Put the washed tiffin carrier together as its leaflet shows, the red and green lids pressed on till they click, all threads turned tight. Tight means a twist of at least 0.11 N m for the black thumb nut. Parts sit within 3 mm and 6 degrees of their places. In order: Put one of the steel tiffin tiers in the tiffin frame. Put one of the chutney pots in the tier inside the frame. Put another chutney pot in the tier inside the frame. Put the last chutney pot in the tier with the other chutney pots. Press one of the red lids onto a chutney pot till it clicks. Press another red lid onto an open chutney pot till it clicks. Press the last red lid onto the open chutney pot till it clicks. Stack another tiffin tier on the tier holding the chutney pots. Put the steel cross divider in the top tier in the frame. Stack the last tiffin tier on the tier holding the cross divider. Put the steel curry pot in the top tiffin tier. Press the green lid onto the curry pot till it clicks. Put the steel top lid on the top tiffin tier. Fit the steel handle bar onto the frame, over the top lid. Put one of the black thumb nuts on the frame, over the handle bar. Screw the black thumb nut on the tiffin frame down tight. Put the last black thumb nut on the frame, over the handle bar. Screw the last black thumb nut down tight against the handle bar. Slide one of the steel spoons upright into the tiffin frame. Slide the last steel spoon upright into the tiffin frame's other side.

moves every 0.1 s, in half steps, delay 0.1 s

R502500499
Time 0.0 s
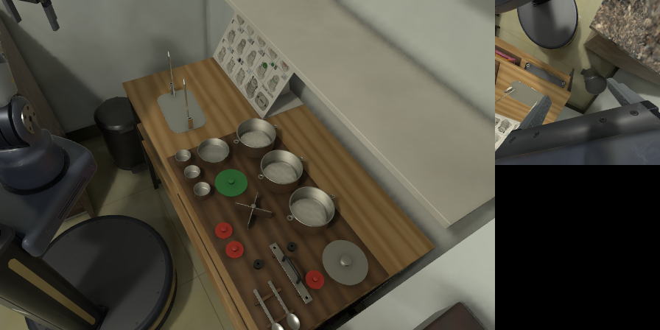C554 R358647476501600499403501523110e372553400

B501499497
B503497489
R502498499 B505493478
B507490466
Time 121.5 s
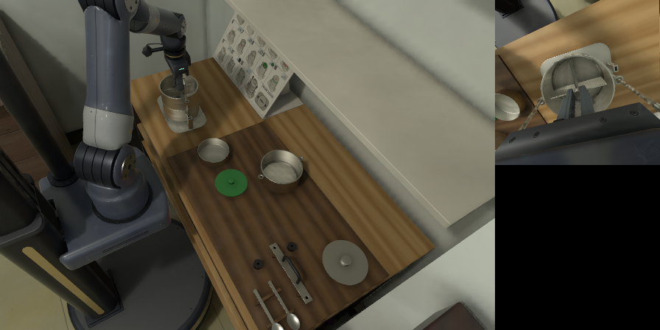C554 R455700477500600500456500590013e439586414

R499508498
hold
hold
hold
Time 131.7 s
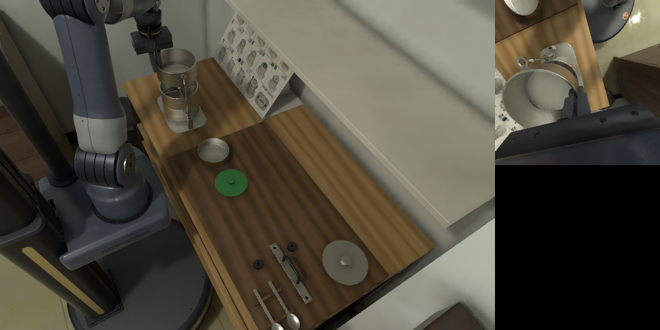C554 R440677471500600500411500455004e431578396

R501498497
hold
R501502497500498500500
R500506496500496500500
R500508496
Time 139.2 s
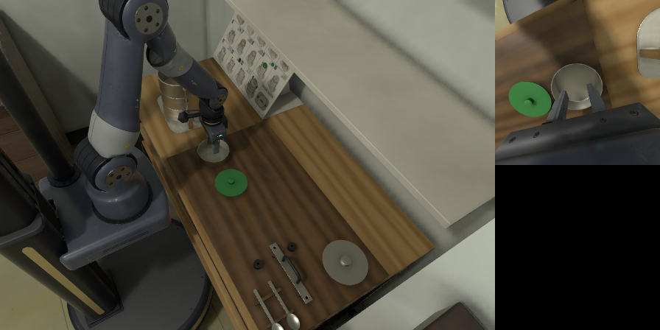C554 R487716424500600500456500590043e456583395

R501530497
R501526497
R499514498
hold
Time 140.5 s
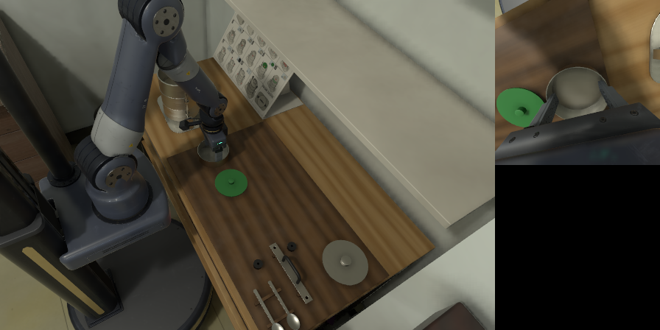C554 R487723424500600500456500590080e462586400

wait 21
R500482500
R497460504
R492440511
R487424519
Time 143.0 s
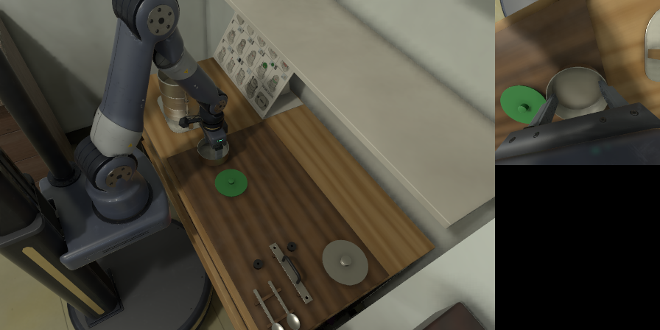C554 R487719424500600500456500590081e459584398

R483412526
R481402529
R480402527
R481400529
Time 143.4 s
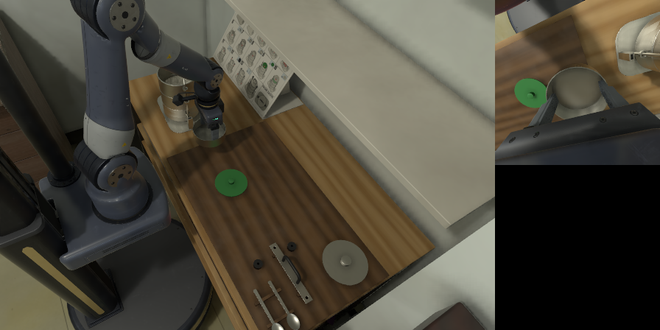C554 R484700429500600500456500590081e445577388

R480402532
R477406535
R471410547
R466420558
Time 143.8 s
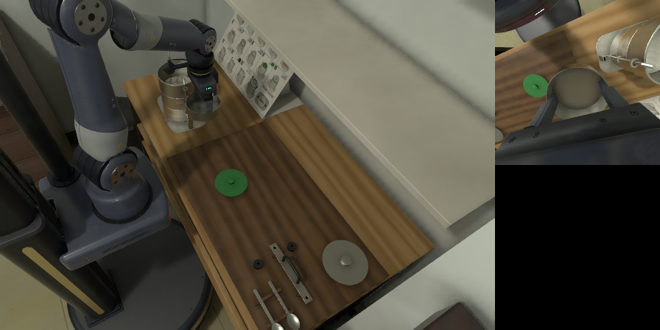C554 R479678437500600500456500590081e435575379

R459438568
R453450578
R449466584
R446478587
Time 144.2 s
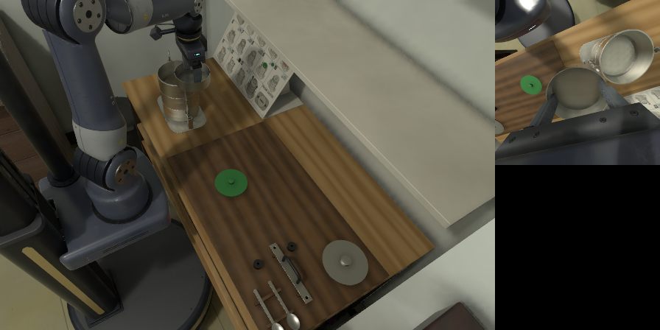C554 R470664452501600500456501590081e433575381

R447502585
R452526580
R463554562
R476574542
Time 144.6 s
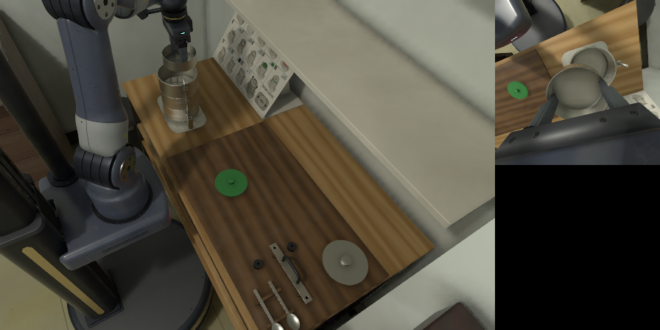C554 R457665473501600499456501590081e435578397

R487574524
R493564512
R499554503
R502550499
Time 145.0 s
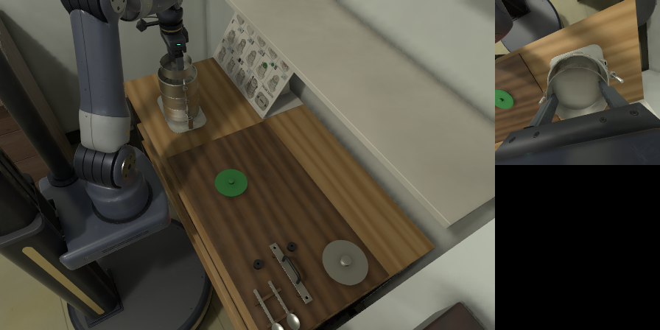C554 R454679478500600500456501590081e436581404

R501544497
R499532498
R500518496
R501504497
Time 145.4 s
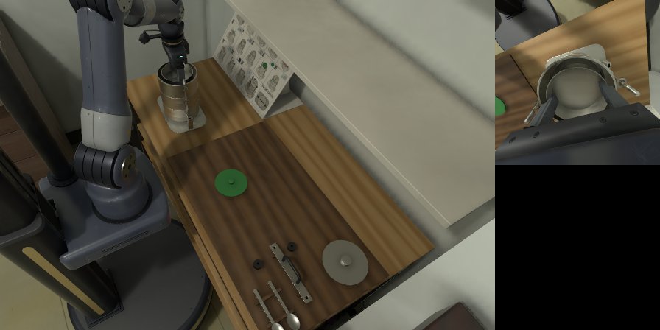C554 R454689478500600500456500590081e437583409

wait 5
R501498497
hold
hold
R501498497
hold
hold
R501498497
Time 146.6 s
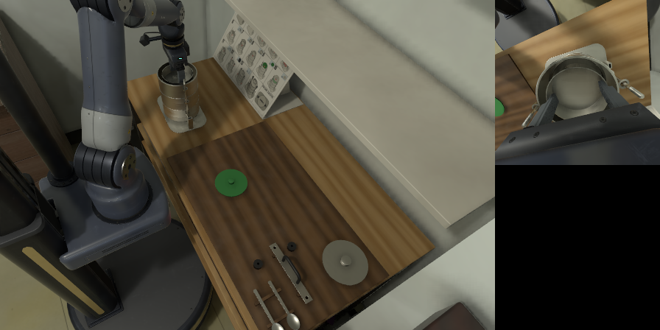C554 R455690478500600500456500590081e437583409

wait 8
R499506498
R499516498
R499518498
R499516498
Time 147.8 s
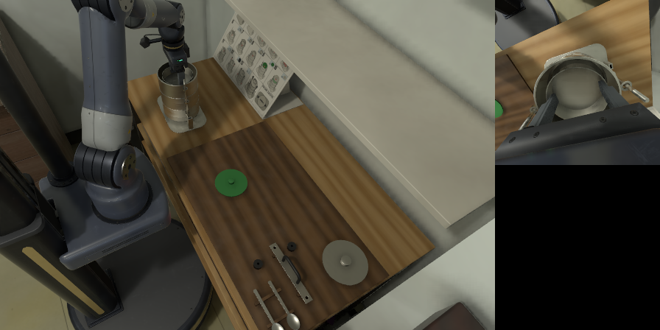C554 R454692478500600500456500590081e438584410

R498512496
R501508497
hold
hold
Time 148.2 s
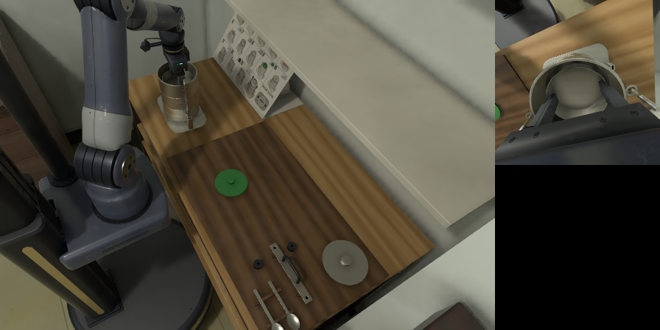C554 R454695478500600500456500590081e438585411

hold
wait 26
R499498498501500502490
R499498498501500502490
R501498497500500500490
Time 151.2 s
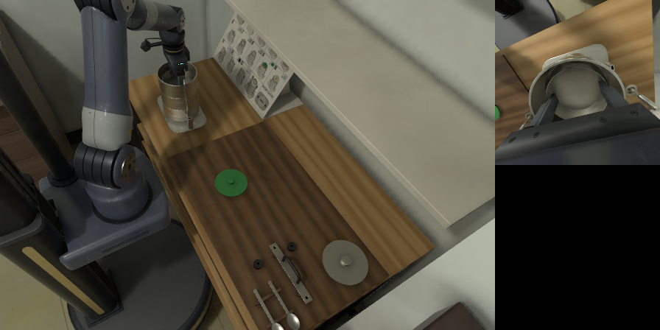C554 R454695478499600500456500590081e438585411

hold
hold
hold
R501498497500500500490
R501498497500500500489
